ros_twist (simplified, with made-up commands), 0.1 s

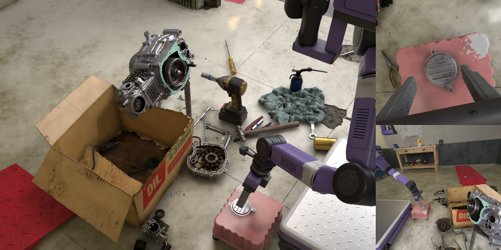R 529 218 193, 18 19 -97, 11 -98 -17, 75. Camera 142 1013 1481, 43 -54 -72, -80 -60 -3

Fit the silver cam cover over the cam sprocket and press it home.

twist: {linear: {x: 0.010, y: 0.014, z: -0.034}, angular: {x: -0.13, y: 0.10, z: 0.00}}
gripper: {position: 0.075}
